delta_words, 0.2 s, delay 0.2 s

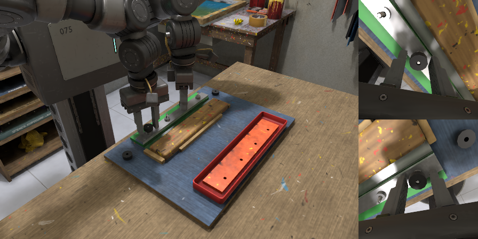R -91 445 580, 0 100 0, -85 0 -53, 34. L 5 445 697, 0 100 0, 4 0 -100, 34. Camera 507, -1 59 81, 100 2 0

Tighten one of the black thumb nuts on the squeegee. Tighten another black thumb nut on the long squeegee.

R right 1 ccw 56 L right 0 ccw 56
